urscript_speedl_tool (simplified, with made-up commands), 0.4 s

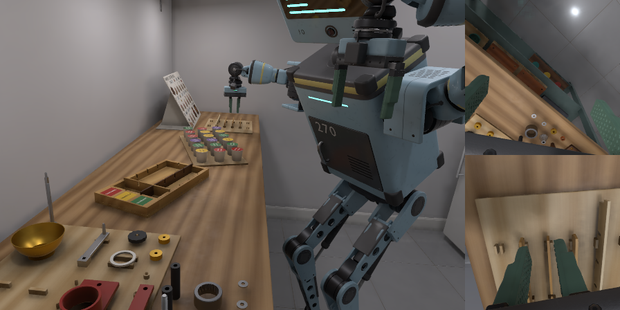R 25 310 1678, 1 100 0, -99 1 -11, 26. L 249 94 619, 0 100 0, 45 0 -89, 110. Base. Camera 421, 2 31 95, 100 -5 0

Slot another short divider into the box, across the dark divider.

right: speedl(in_tool([-0.176, -0.096, 0.002, 0.01, 0.01, 0.29]), a=5)
right: rq_move(195)
left: speedl(in_tool([0.000, 0.000, 0.000, 0.00, 0.00, 0.00]), a=5)
left: rq_move(0)
set_base([0.000, 0.000, 0.000])
